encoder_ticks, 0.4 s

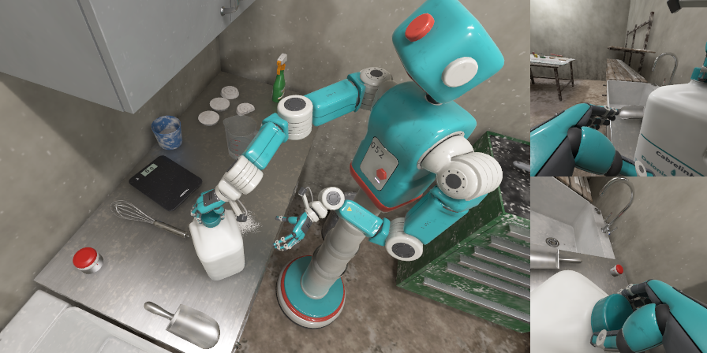R joints 83 6 -85 45 50 -67 60, 495 -56 1165, 0 -1 -100, 97 -24 0, 40, tips 9 4 83, 12 54 84, 2 55 83, -9 53 80, -18 55 72. L joints 8 9 -52 107 -48 -74 137, 342 7 1098, 75 -43 -50, -50 -87 0, 63, tips 10 8 81, 14 -69 82, 3 -70 83, -8 -70 80, -19 -69 68. Torso joints 594. Camera 547 274 1748, -30 -54 -79, -91 41 7
2992,2114,1079,2556,2615,1291,2732,40,9,4,83,12,54,84,2,55,83,-9,53,80,-18,55,72,2144,2149,1461,3262,1500,1204,3609,63,10,8,81,14,-69,82,3,-70,83,-8,-70,80,-19,-69,68,594

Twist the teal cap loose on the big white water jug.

2990,2104,1078,2540,2614,1299,2730,25,17,46,68,13,37,82,3,34,76,-9,52,80,-18,55,72,2146,2150,1463,3260,1503,1206,3608,63,10,8,81,14,-69,82,3,-70,83,-8,-70,80,-19,-69,68,594
